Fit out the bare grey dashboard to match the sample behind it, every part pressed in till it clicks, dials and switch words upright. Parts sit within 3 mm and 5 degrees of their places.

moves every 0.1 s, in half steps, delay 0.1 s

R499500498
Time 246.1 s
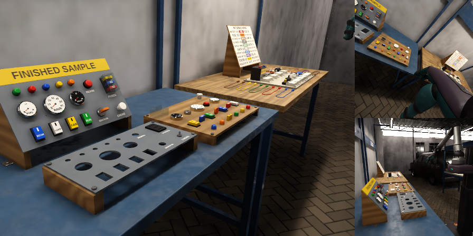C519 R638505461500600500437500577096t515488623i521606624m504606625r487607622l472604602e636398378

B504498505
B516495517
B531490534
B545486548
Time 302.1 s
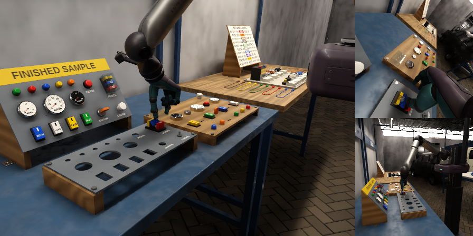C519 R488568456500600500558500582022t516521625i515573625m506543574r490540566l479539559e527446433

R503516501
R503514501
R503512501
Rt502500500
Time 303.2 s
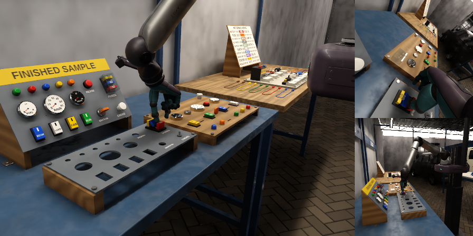C519 R488571456500600500558500582022t512521624i515573625m506543574r490540566l479539559e527448433

R493472499496500491500
R487474495486500480500
R483484492477500469500t502501500
R481492491471500460500t498500500
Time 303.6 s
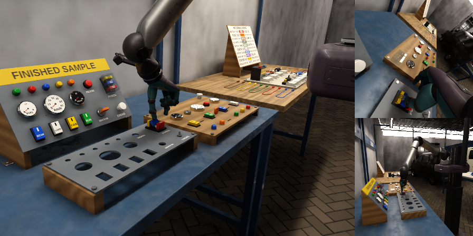C519 R486567456506600496557500582022t520521625i515573625m506543574r490540566l479539559e527449434

R481498491469500457500t496500500
R481502491469500457500t496500500
R482514490475500465500t497500500
R484526490483500477500
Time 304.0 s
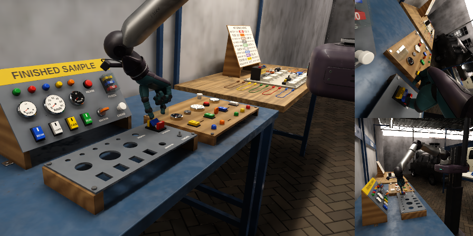C519 R484567454525595483558500582022t516521625i515573625m506543574r490540566l479539559e524458435

R489532490
R495530494
R499520498
hold
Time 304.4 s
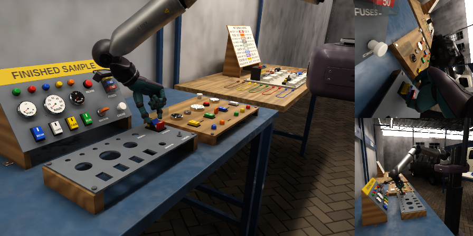C519 R482571452534591476558500582022t515521625i515573625m506543574r490540566l479539559e520469433

hold
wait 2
R504498500
R504496500
hold
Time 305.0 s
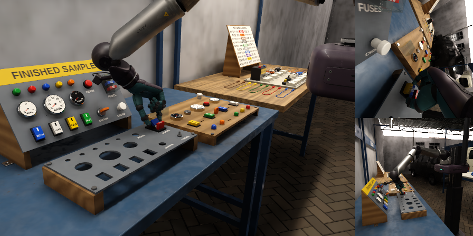C519 R482572452534591476558500582022t515521625i515573625m506543574r490540566l479539559e520470433

hold
hold
hold
Rt500506500i500497501
hold
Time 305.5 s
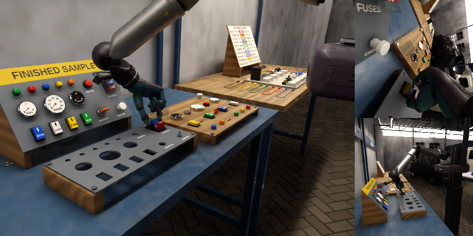C519 R482572452534591476558500582022t515521625i515573625m506543574r490540566l479539559e520469433

Ri500496500
Rt500505500i500494500
Rt500505500i500494500
Rt500501500i500499500
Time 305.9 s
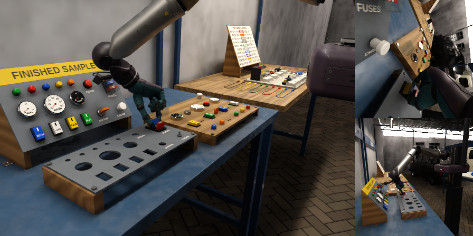C519 R482572452534591476558500582013t515527625i515568626m506543574r490540566l479539559e520469433

Rt501506498i501494498m500500499r500500499
Rt501511496i501489496m500500497r500500497l500500497
Rt501515496i502486496
Rt501514496m500500497r500500497
Rm500500497r500500497l501500498
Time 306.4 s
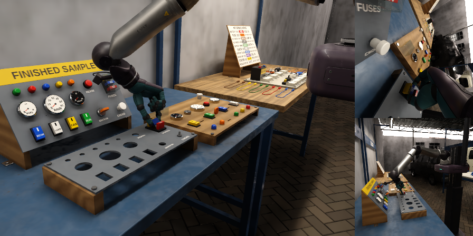C519 R482572452534591476558500582012t515528624i516567625m506543571r490540563l479540556e520469433

Rm500500497l501501498
R504496500502500504500m500500497r500500497l500501498
R505492498505500506500
R507486497511500515500m500500497r500501497l500500498
R509482496516500521500
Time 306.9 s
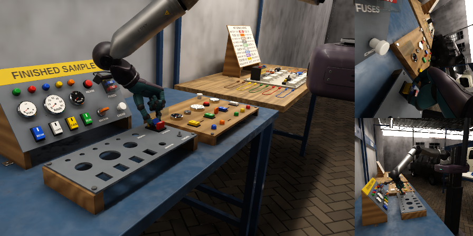C519 R482572452533592477558500582012t515529624i516567625m506543567r490540559l479540554e521467434

R511476495520500530500m500500497r500501498l500501498e516422493
R513474494525500535500
R515472493527500540500m500501498r499501498l500501499
R514472492528500542500
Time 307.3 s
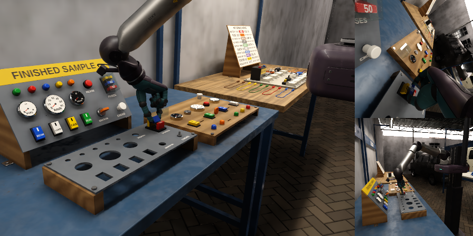C519 R483569452518598488557499582012t515529624i516567625m506543564r490541557l478541552e524454432

R513472494528500542500
R510474493527500540500
R509476496526500539500
R509478496524500538500
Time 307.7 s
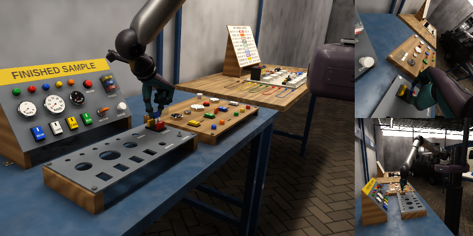C519 R483565451496600503557499582012t515529624i516567625m506544563r490542556l478542551e526443428

R518480505521500532500
R532480518
R558484542508502514500
R585488562508502512500
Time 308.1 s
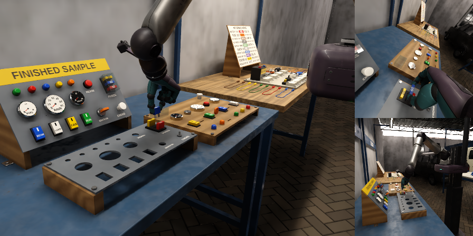C519 R485562453481597514557500582012t515529624i516567625m506544563r490542556l478542551e528437425

R608494578508500512500
R620498586508500514500
R624498589508500514500
R627500592511500515500
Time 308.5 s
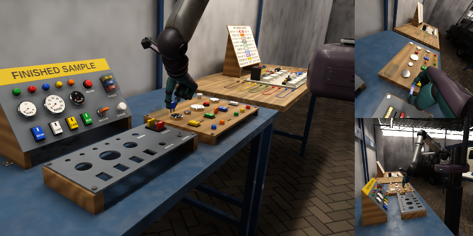C519 R500561465474595518558500582012t515529624i516567625m506544563r490542556l478542551e534431428

R621510588510500513500
R613528580507500510500
R589546561505500506500
R557564538
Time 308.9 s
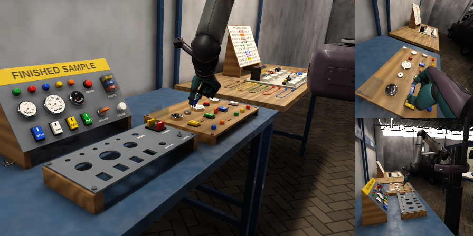C519 R516562477468592523558500582012t515529624i516567625m506544563r490542556l478542551e537431432

R530564517
R511550506
R505532502t502513496m500501499r500501500l500500499
hold
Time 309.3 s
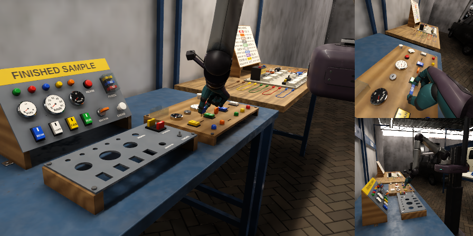C519 R523572482467591524557500582012t515529624i516567625m506544563r490542556l478542551e535440438

hold
hold
hold
hold
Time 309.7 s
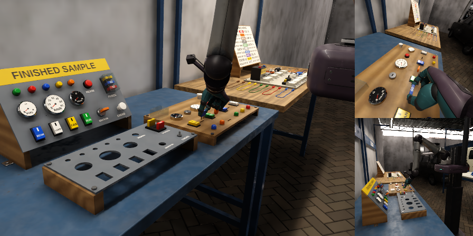C519 R523574482467591524558499582013t516529624i516567625m506545562r490543556l478542551e535441439

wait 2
R501502497501500502500
R499506498
R499508498
R500508500501500502500
R502508499
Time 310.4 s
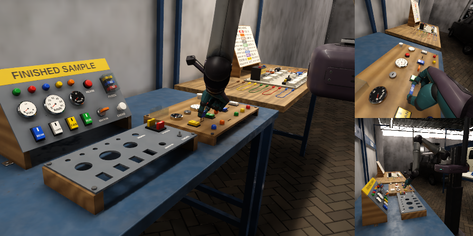C519 R523575482466591524558500582013t516529624i516567625m506545562r490543556l478542551e534442439

R502508499
R502508499
R502508499
hold
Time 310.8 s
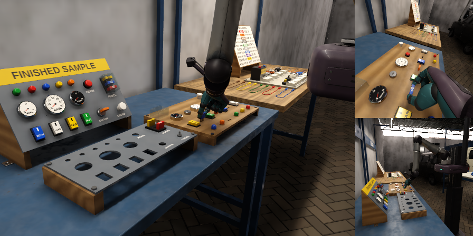C519 R523576482466591524558500582013t516529624i516567625m506545562r490543556l478542551e534443439

hold
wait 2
R502504499
R502508499
R502510499
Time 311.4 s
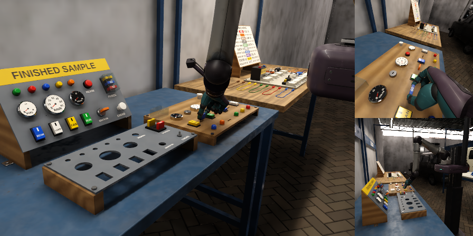C519 R523577482466591524558500582013t516529624i516567625m506545562r490543556l478542551e534444440

R502510499
hold
hold
hold
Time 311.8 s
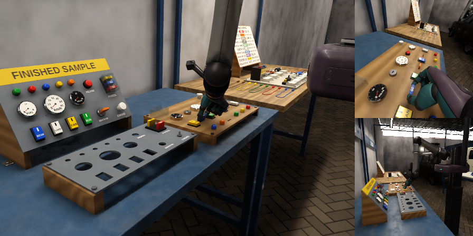C519 R523578482466591524558500582013t516529624i516567625m506545562r490543556l478542551e533446440

hold
Rt502510498i501489498
Rt500503499i500496499
Rt500499500i500501500
Rt499497500i500503500
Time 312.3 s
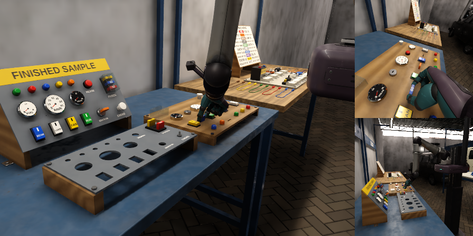C519 R523578482466591524558500582014t516528624i516568625m506545562r490543556l478542551e533446440

Rt500496500i501504500
Rt500497500i500503500
Rt500497500i500501500m500499503r500499502l500499501
Rt500497500i499501500m500499506r500499504l501498505
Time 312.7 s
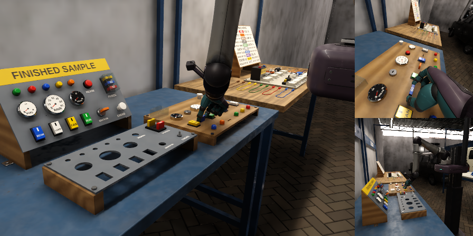C519 R523579482466591524558500582019t516524624i516572625m506545562r490543556l478542551e533446440

Rl501499504
Rm500500506r500499506l501498504
R503498501497500499500m500500505l500499504
R501498502490500487500m500499505r500499504
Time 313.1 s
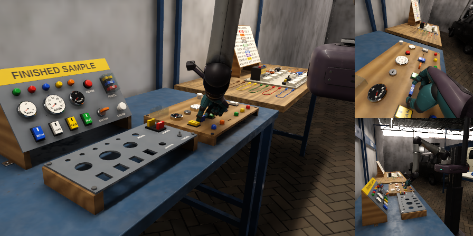C519 R523579482466591524558500582022t515522624i515572625m506544570r490541562l479539556e533446440

R498496505482500475500r500499503l500501503
R494494507475500465500r500500502l501500502
R494492505473500460500m500500501r500500501
R492492506470500459500
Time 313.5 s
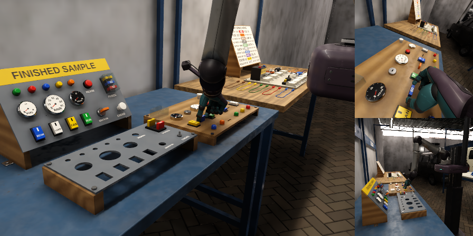C519 R523578482478596516558500582021t515521624i515573625m506543574r490540566l479539559e533443438

R495496502470500459500
R496498502475500470500
hold
hold
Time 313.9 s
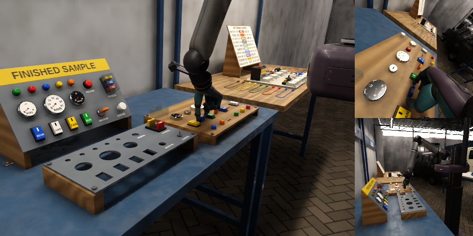C519 R523578483496600504558499581021t515521624i515573625m506543574r490540566l479539560e536443442

hold
hold
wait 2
Rt500504500i500495500
hold
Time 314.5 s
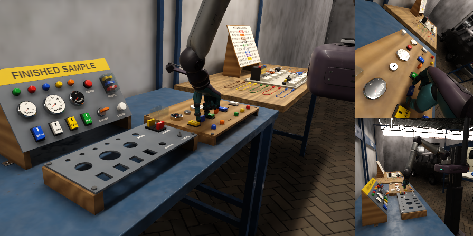C519 R523578482499600500558500582021t515521624i515573625m506543574r490540566l479539560e537444443

Ri500495500
Rt500503500i500495500
Ri500495500
Rt500499500i500499499
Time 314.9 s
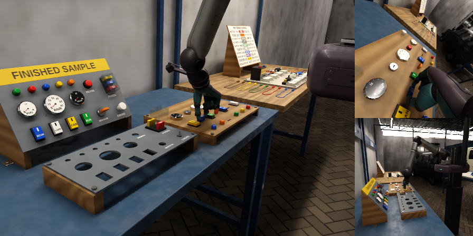C519 R523578482499600500558500582015t516525624i515567626m506543574r490540566l479539560e537444443

Rt500505499i501495498m500500499r500500499l500500499
Rt500511498i501490497m500500497r500500497l500500498
Rt501515497i502487497l501500497
Rm500500497r500500497
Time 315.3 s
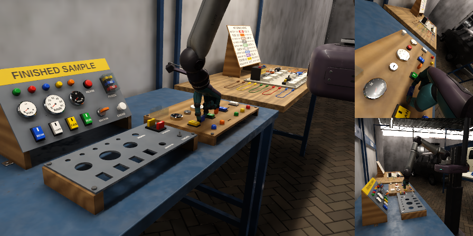C519 R523578482499600500558500582014t515526624i516566625m507543573r490540565l479539559e537444443

R502496499i502486496m500500497r500500497l501501497
R502494499m500500497
R502488499m500500497r500500497l500500498
R504484498m500500497r500500497l500500498
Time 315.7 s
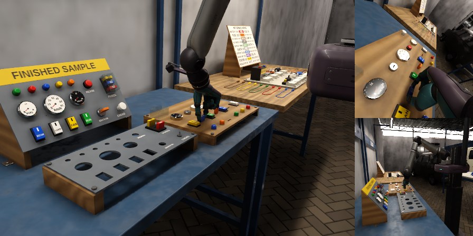C519 R523577482499600500558500582013t515526624i515565625m507543569r490540561l479540555e537443443

R503476501
R503468501m500500497r500501497l500501498
R498454496
R493438490
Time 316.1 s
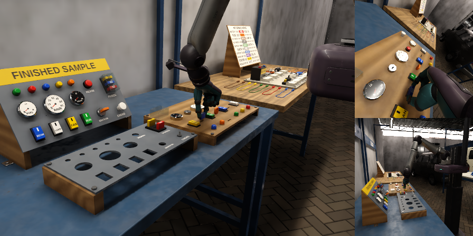C519 R523574482499600500558500582013t515526624i515565625m507543565r490541558l479540552e539440442

R473430475m500501498r500501499l500501499
R446430454
R418444432
R398462415r499501499l500501499
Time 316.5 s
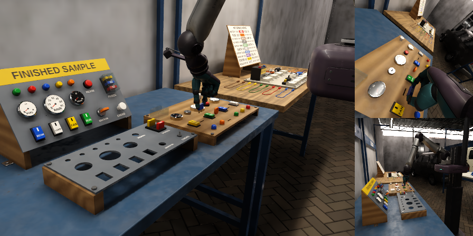C519 R518564478499600500558500582013t515526624i515565625m507544563r490542556l478541551e541433438

R389480405
R385492403
R385500403
R388508404
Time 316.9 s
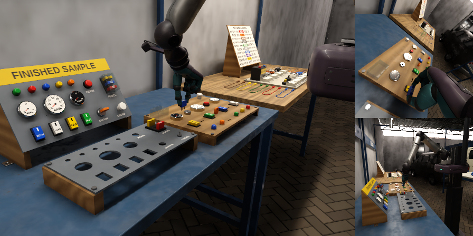C519 R503560466499600500558500582013t515526624i515565625m507544563r490542556l478542551e536434434

R403518417
R431532439500500500500e450552468
R459538464
R481534482
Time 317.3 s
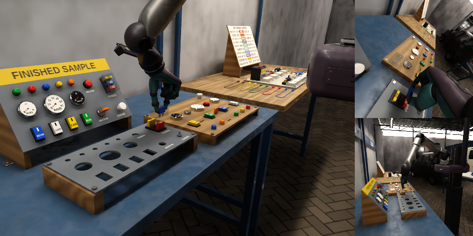C519 R486563453500600500558500582013t515526624i515565625m507544563r490542556l478542551e527441428

R493524494
hold
hold
hold
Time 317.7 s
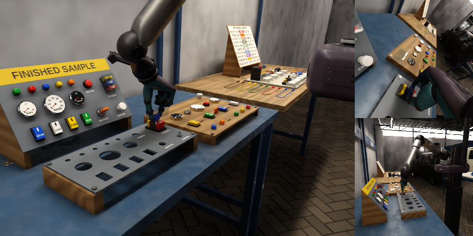C519 R484567451500600500558500582013t515526624i515565625m507544563r490542556l478542551e524446426

Rt502514496i502487496m500501500r500501500
hold
hold
hold
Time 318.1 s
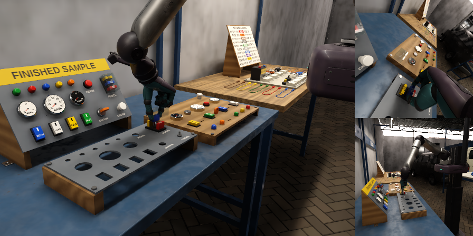C519 R484568451500600500558500582013t516527624i515565625m507545563r490543556l478542550e524446426

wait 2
R504504500
R504510500
R504512500
hold
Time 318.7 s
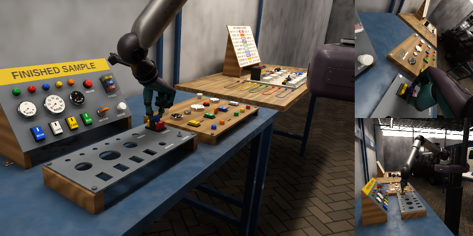C519 R484569451500600500558500582013t516527624i515565625m507545563r490543556l478542550e524447427

R503508501
R503508501501502502500
R503506501501500502500
R502504499500498500500
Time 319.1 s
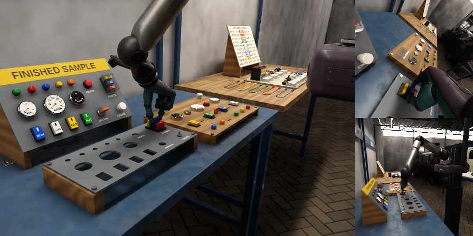C519 R484570451499600500558500581013t516527624i515565625m507545563r490543556l478542550e523448427

hold
hold
hold
R503504501t501516496i502484496
R503506501t501521493i503480493
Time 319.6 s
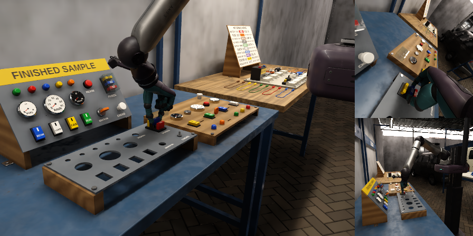C519 R484570451500600500557500582013t516527624i515566625m507545563r490543556l478542550e523448427

R503510501t501522493i503479493
R504512500i504478493
R504516500t502522493
R504518500
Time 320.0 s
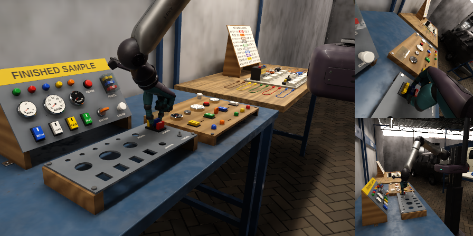C519 R484572451500600500557500582013t516528624i516565625m507545563r490543556l478542550e523449427

R504520500
R504520500
hold
R503512501
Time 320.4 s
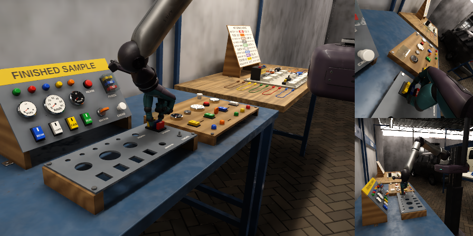C519 R484573451500600501557500582012t516528624i517566626m507545563r490543556l478542550e522450427

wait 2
R503506501t501516496i501483495
R503502501t500505499i500494499
Rt500499500i500501500
R504496498t500497500i501503500
R504472498t500496500i501504500
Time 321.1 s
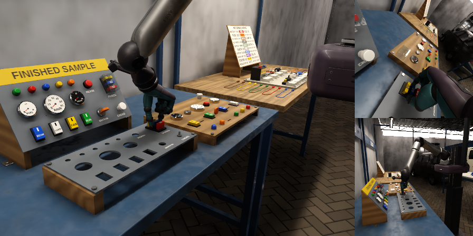C519 R484573451500600500557500582015t516526624i516567626m507545563r490543556l478542550e522450427

R504444500
R504440500t500499500i500502500m500500501
R503454501t500499500i499501500m500499505r500499502l500499501
R503476501m500499506r500498506l500499504
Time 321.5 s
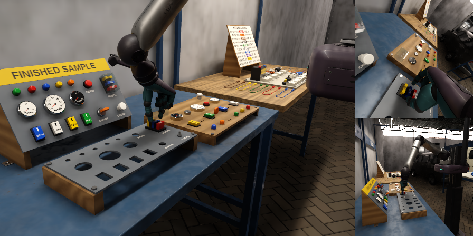C519 R484567451500600500557500582020t516523624i517571626m507545563r490543556l478542550e525445427

R503488501500502500500i499501500m500500506r500498504l501498507
R503494501m499500506r500498506
Rm499499505r500499505l500500502
Ri499500500l500500502
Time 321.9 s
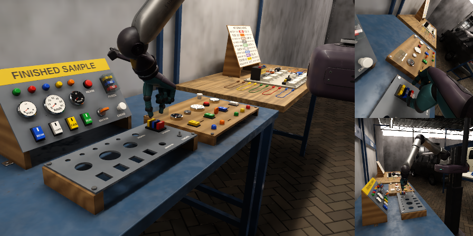C519 R484565451500600500558500582020t515523624i516572626m506544572r490540562l478540557e525444427

Rl501499502
Rr500500501l500500501
Rt499496502i500505501m500500505r500500501
Rt499485502i501515501m499504521
Rt500474501i503523501m499525543l501500501
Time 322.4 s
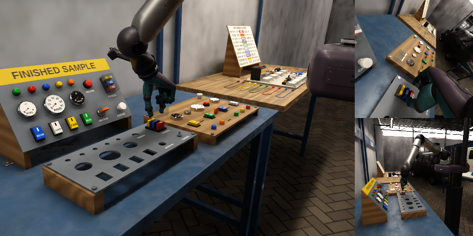C519 R484565451500600500558500581024t515520625i515575626m506543577r490540566l478540558e525444427

Rt500471498i505526498m499549544
Rt500479497m501557528
Ri506509497m501537508l500499501
Rm501519500
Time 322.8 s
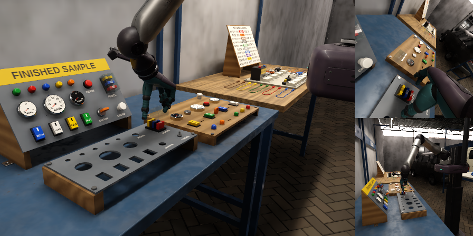C519 R484565451500600500558500582094t515490624i520603625m505595626r490540566l479540559e525444427

Rm501507500
R505500502t500505501i501496500m501493500
R514500511t500516501i500491499m500488500
R524498524t500516501i500492499m500488500
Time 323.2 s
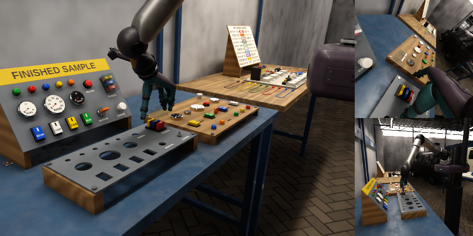C519 R484565451500600500558500582093t515491624i524598627m507600625r490540566l478539560e525444427

R546498547t500512500m500488500
R566498567t500512500i500491499m500488500e528478529
R585500585t500514500i500488500m500488500e538472535
R594498596t500513500i500487500m500488500
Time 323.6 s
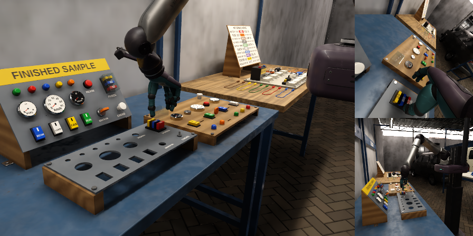C519 R489565456500600500558500582066t515507624i524590625m506586625r490540566l478539560e528442430

R599498602t500510500i500488500m500488500
R603498605t500509500i500488500m500490500
R603498607t501503500i500497500m500498500r500500499l501500499
R605498606t500501500i500497500m500497500r500501500l501500500
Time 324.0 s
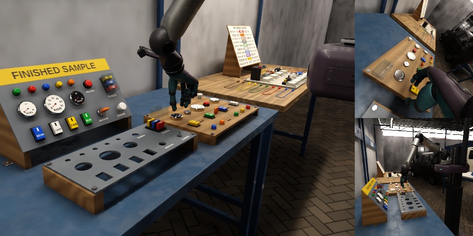C519 R503565472500600500558500582036t515521624i524573625m506572625r490540566l478539560e535438436

R604498604t500504499i500497499m500496499
R604498604t501513497i499492499m500492498r500501498l500500498e549490541
R604500604t500504500i500499500m500498500r500499500l500500499
R603500605t501509498i500496499m500496499r500500498l500500498
